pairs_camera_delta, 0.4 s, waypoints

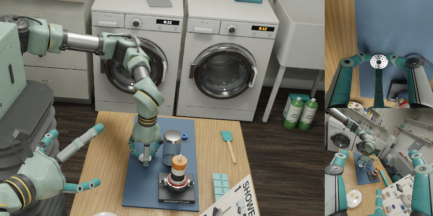R -173 89 799, 51 -37 77, 85 36 -39, 142, tips 0 -82 147, 71 41 147, -71 41 147. L -58 163 1255, -7 81 59, 81 -29 50, 40, tips 0 28 147, 24 -14 147, -24 -14 147. Camera 899, 7 -80 -59

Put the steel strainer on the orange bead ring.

R: position x=+0 y=+0 z=+0 rotation rx=-0.1 ry=+0.0 rz=-0.1 | L: position x=+0 y=+0 z=+0 rotation rx=+0.1 ry=+0.0 rz=+0.0 grip=-18 thumb thumb_x=+0 thumb_y=-8 thumb_z=-3 index index_x=-12 index_y=+6 index_z=-5 middle middle_x=+13 middle_y=+7 middle_z=-5
